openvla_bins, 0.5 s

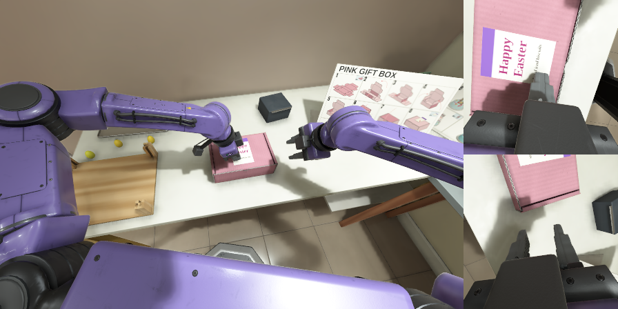R 200 -17 559, -24 18 95, -10 -98 15, 40. L 16 8 609, 30 45 84, 19 83 -52, 0. Base. Head 7 56. Camera 617, 0 -55 -83

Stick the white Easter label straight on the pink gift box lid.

128 128 128 128 128 128 109 73 132 84 125 129 127 110 128 128 128 128 128
